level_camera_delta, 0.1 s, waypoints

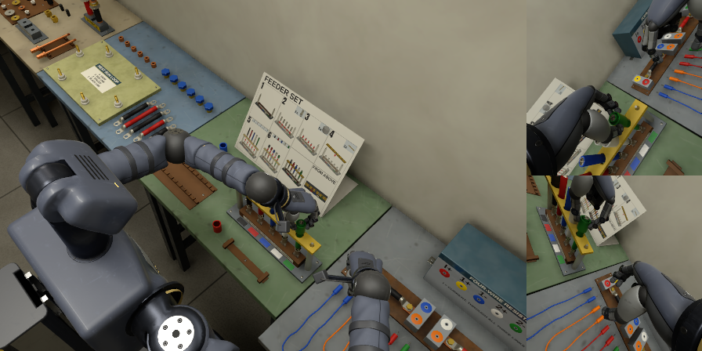R 220 1025 448, 0 100 0, 19 0 98, 50, tips 15 14 124, 24 79 125, 7 79 125, -10 40 66, -21 39 59. L 102 1018 600, 1 100 -2, -95 0 -32, 20, tips 14 -29 124, 24 -63 126, 7 -64 125, -10 -43 56, -22 -42 51. Base. Camera 2027, 0 80 60, 100 0 0

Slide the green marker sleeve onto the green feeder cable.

R500499501500500500499t500500500i500500500m500501500r500500500l500500499 L499519500501500501485t501486496i498507498m500507497r500501500l501500501 B500500500
